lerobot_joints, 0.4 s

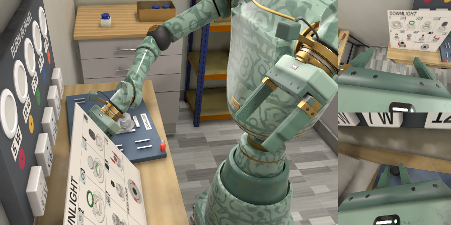R joints 69 12 -88 70 24 -47 -99, 664 10 56, 78 30 -55, 37 -93 1, 25. L joints 6 77 48 128 126 -126 -124, 390 454 401, 67 7 -74, -17 -95 -25, 110. Torso joints 335. Base. Camera 658 810 722, -26 -77 -58, -95 30 3
{"right_j1.pos": 68.8, "right_j2.pos": 12.3, "right_j3.pos": -88.3, "right_j4.pos": 69.5, "right_j5.pos": 23.9, "right_j6.pos": -47.1, "right_j7.pos": -98.7, "right_grip.pos": 23, "left_j1.pos": 6.4, "left_j2.pos": 77.5, "left_j3.pos": 47.6, "left_j4.pos": 128.3, "left_j5.pos": 126.0, "left_j6.pos": -126.0, "left_j7.pos": -124.2, "left_grip.pos": 100, "t1.pos": 335.4, "forward.pos": 0.0, "left.pos": 0.0, "turn_left.pos": 0.0}

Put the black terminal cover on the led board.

{"right_j1.pos": 66.1, "right_j2.pos": 28.9, "right_j3.pos": -87.1, "right_j4.pos": 97.2, "right_j5.pos": 24.1, "right_j6.pos": -58.1, "right_j7.pos": -94.3, "right_grip.pos": 20, "left_j1.pos": 6.4, "left_j2.pos": 77.5, "left_j3.pos": 47.6, "left_j4.pos": 128.3, "left_j5.pos": 126.0, "left_j6.pos": -126.0, "left_j7.pos": -124.2, "left_grip.pos": 100, "t1.pos": 335.4, "forward.pos": 0.0, "left.pos": -0.1, "turn_left.pos": 0.0}
